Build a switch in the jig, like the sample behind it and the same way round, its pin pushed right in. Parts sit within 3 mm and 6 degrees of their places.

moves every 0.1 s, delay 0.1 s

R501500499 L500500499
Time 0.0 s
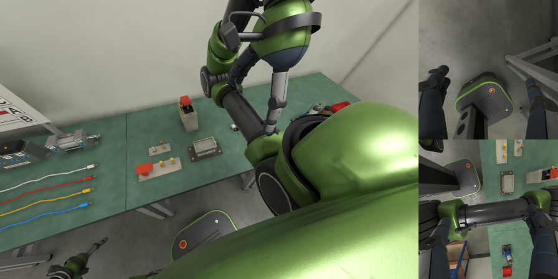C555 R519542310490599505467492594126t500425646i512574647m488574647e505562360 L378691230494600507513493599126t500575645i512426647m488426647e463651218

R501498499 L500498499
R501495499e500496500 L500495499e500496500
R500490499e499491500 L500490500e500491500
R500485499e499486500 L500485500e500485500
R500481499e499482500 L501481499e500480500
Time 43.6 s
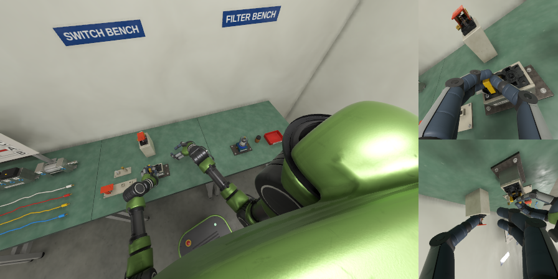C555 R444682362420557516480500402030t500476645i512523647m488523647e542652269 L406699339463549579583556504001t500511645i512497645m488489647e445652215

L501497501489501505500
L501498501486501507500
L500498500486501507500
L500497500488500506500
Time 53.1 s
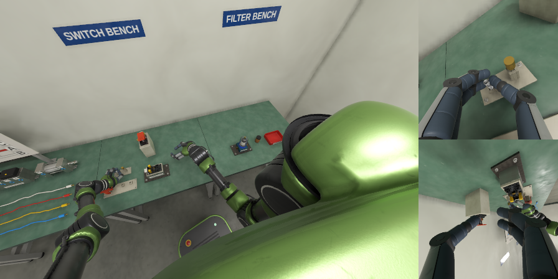C555 R445682361420557516480500402030t500476645i512523647m488523647e543652269 L344717342477557579588547491000t500509645i512495645m488490647e399631253

hold
hold
L502492500
L503484500500500501500
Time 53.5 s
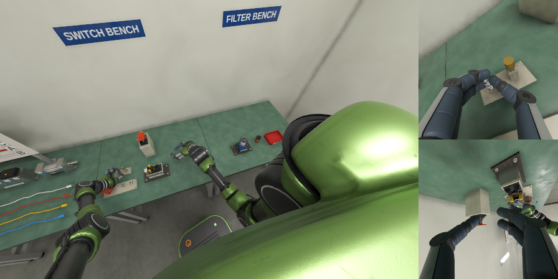C555 R445682361420557516480500402030t500476645i512523647m488523647e543652269 L344716342477557579588547491000t500509645i512495645m488490647e399631253

L509471500503501505500
L518462499506503509500
L532455500508506510500
L544453501507509509500
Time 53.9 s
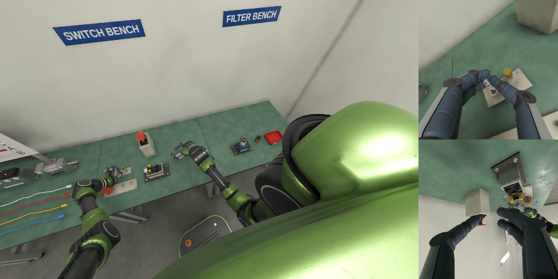C555 R445682361420557516480500402030t500476645i512523647m488523647e543652269 L347707342475553581584553491000t500509645i512495645m488490647e407638247

L553456502504511506500
L558462503500512503500
L561467503497513501500
L563472503494514500500
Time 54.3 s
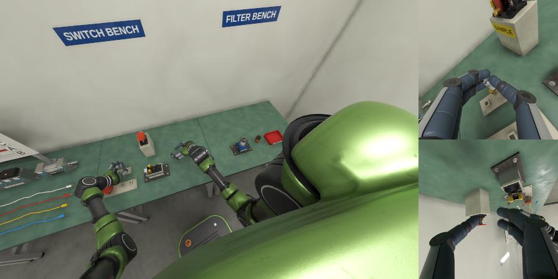C555 R444682361420557516480500402030t500476645i512523647m488523647e542652269 L364693343482549585579558483000t500509645i512495645m488490647e420646239

L565478503492514500500
L567483504490515499500
L568489504489515499500
L568495504487516499500
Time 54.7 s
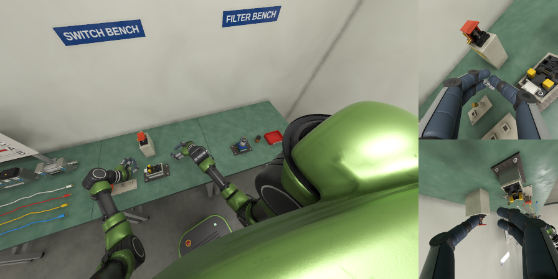C555 R444682361420557516480500402030t500476645i512523647m488523647e542652269 L386686345496557582575556465000t500509645i512495645m488490647e428648237

L567504504485515498500
L563512504484515497500
L552522504483512496500
L538529503484510496500
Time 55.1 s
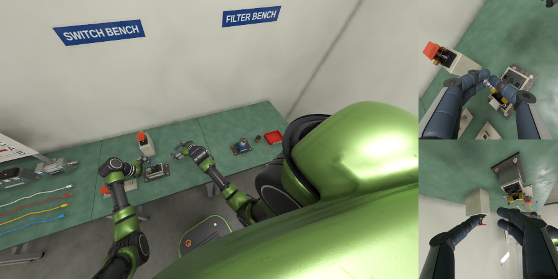C555 R444682361420557516480500402030t500476645i512523647m488523647e542652269 L408688346510570570569546444000t500509645i512495645m488490647e431648240

L522527501488506497500
L510521500
L503512499
hold
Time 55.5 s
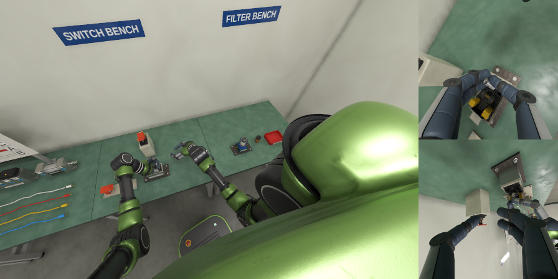C555 R444682361420557516480500402030t500476645i512523647m488523647e542652269 L416697346517578560566536434000t500509645i512495645m488490647e431646246

hold
hold
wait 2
L500499499
L499499499
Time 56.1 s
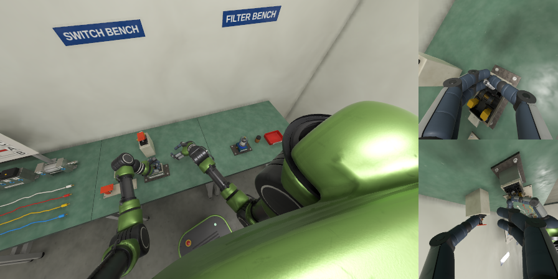C555 R444682361420557516480500402030t500476645i512523647m488523647e542652269 L416698346517578560566536434000t500509645i512495645m488490647e431646246

hold
hold
hold
L500500500
L499501500500499499500
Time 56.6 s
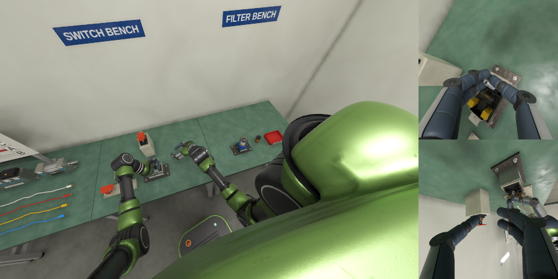C555 R444682361420557516480500402030t500476645i512523647m488523647e542652269 L415698346517578560566536434000t500509645i512495645m488490647e431646246

L498502500501499499500
L498503499501498498500
L498503499
L499503499502499498500
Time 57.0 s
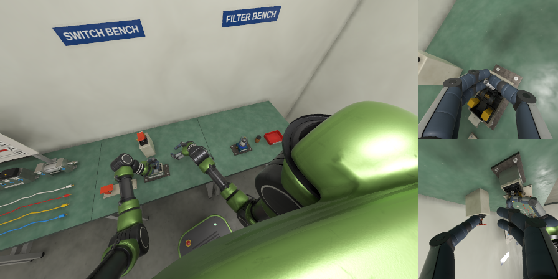C555 R444682361420557516480500402030t500476645i512523647m488523647e542652269 L415699347518578561567535435000t500509645i512495645m488490647e430646246

L500502500503500498500
L500502498507500497500
L499502496510500496500
L498502494513499494500
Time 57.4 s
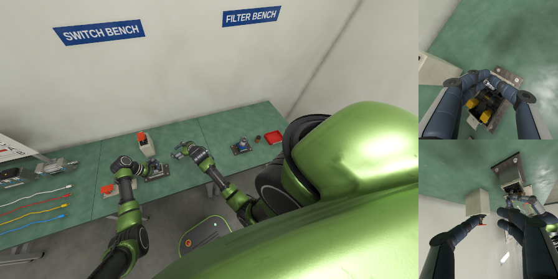C555 R444682361420557516480500402030t500476645i512523647m488523647e542652269 L415700347520574564568537437000t500509645i512495645m488490647e430646245

L497502493513499493500
L498501494512499494500
L498501494509500496500
L499500497506500498500
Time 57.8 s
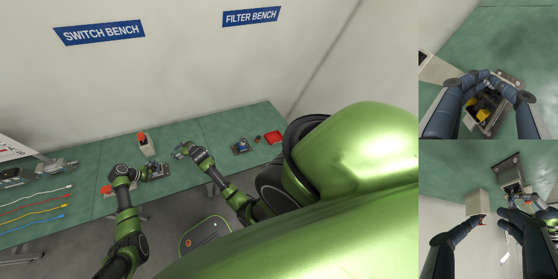C555 R444682361420557516480500402030t500476645i512523647m488523647e542652269 L414700345524563574572540443000t500509645i512495645m488490647e431648240

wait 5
L501500499
hold
hold
L501500499t500498500m500504499
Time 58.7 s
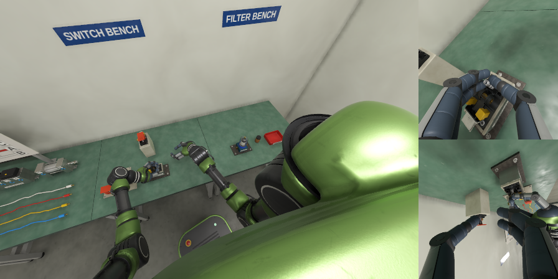C555 R444682361420557516480500402030t500476645i512523647m488523647e542652269 L413701345525560576572541444000t500509645i512495645m488490647e431648238

Lt500499500m500501500
L501500499t500501500i500498500m500498500
Lt500503499i500497500m500497499
Lt500504499i500495500m500496499
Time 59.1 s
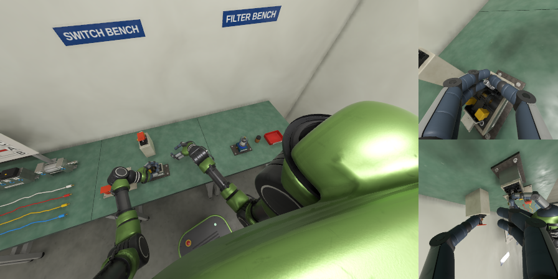C555 R444682361420557516480500402030t500476645i512523647m488523647e542652269 L414701345525560576572541444001t500510646i512494645m488489648e431649238

Lt500505500i500494501m500496500
Li500494501m500497500
Lm500499500
L500496498t500508500i500490501m500493500
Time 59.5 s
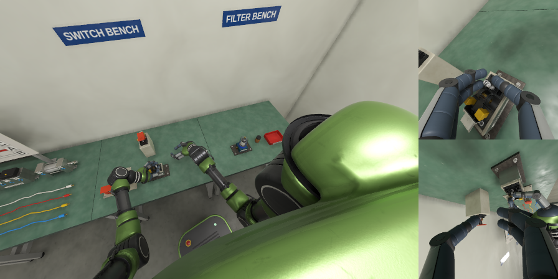C555 R444682361420557516480500402030t500476645i512523647m488523647e542652269 L414701345525560576572541444011t500515645i512489646m488485647e431649238

L500489497t500516500i500483501m500485500
L494481492500498499500t500523500i500476500m500477500
L484473486501495498500t500526500i500473500m500474500
L470473477501491496500t500522500i500477500m500478500
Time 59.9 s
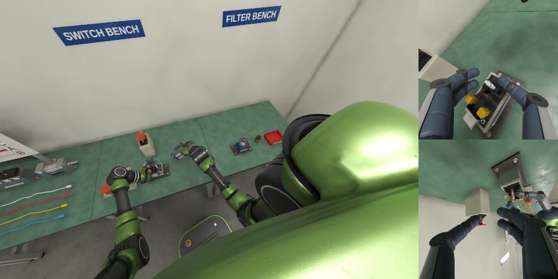C555 R444682361420557516480500402030t500476645i512523647m488523647e542652269 L413698344524560576572541445040t500529646i512473647m488472647e432649237

L457479469501487495500
L449488464500483493500m500493499
L444494463501480492500
L443499463501478491500
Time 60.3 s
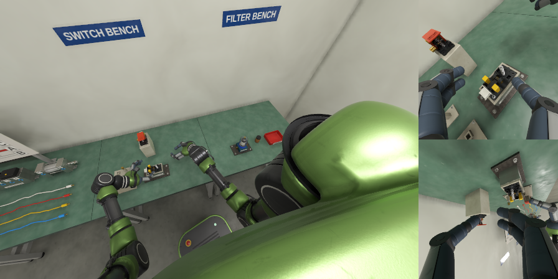C555 R444682361420557516480500402030t500476645i512523647m488523647e542652269 L401691335517558580581538455082t500551646i512451647m488451647e431650232

L442502464501476491500
L442505465501475491500
L442507466501474491500
L442509466501475491500
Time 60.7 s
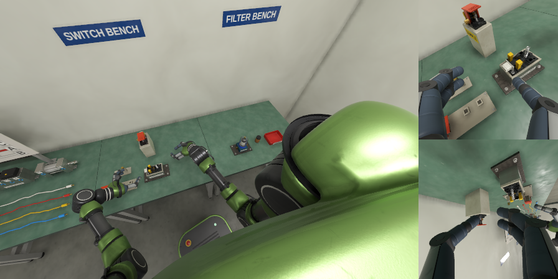C555 R444682361420557516480500402030t500476645i512523647m488523647e542652269 L381691323502556583594528479084t500551646i512450647m488450646e431651227

L442511467500476491500
L442514470500478492500
L442519473500479493500
L447523480500482494500
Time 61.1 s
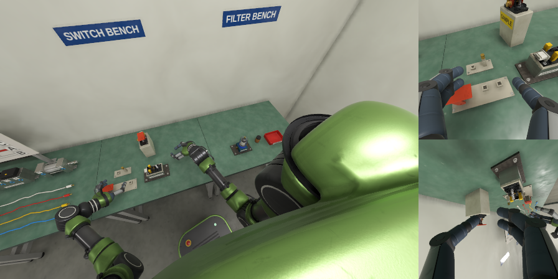C555 R444682362420557516480500402030t500476645i512523647m488523647e542652269 L361695313485556581598518506084t500551646i512450647m488450646e427650225

L456527489500486496500
L470525498500491497500
L483520504500495499500
L494512505
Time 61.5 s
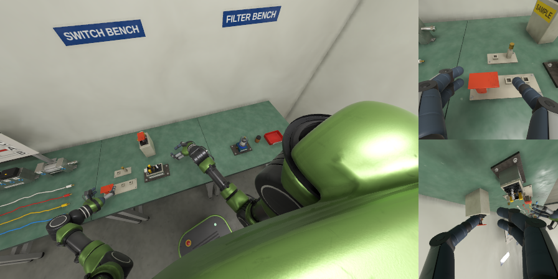C555 R445682362420557516480500402030t500476645i512523647m488523647e543652269 L345703308474557578597512523084t500551646i512450647m488450646e419648227

L499506503
L501501501
hold
hold
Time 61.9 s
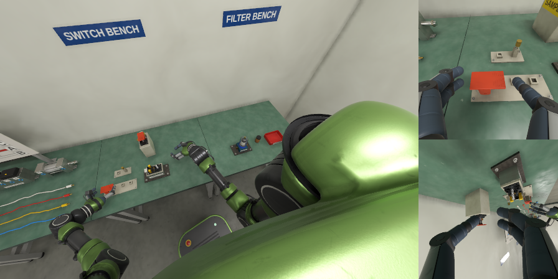C555 R445682361420557516480500402030t500476645i512523647m488523647e542652269 L343707309473557577596511525084t500551646i512450647m488450646e416647228

hold
L500504504
L499510507
L498514510
L498514510
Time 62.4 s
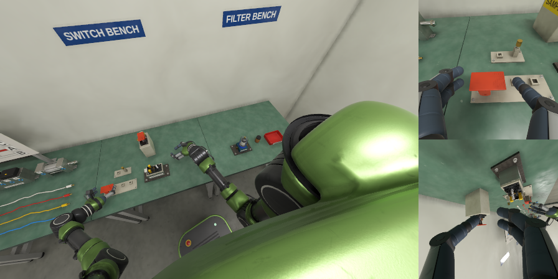C555 R445682361420557516480500402030t500476645i512523647m488523647e542652269 L342708310473557577596511525084t500551646i512450647m488450646e415647229

L499510507
hold
hold
Lt500496500i500503500m500505500
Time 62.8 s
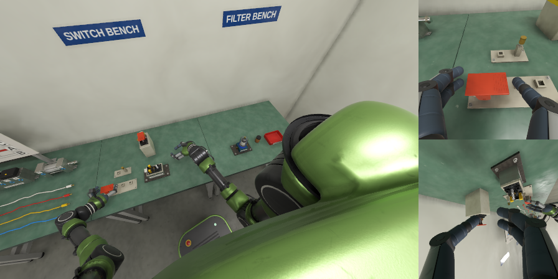C555 R445682361420557516480500402030t500476645i512523647m488523647e543652269 L342712313473557577596511525084t500551646i512450647m488450646e412645231

Lt500488500i500511500m500513500
hold
Lt500489500i500511500m500511500
Lt500499500i500499500m500501500
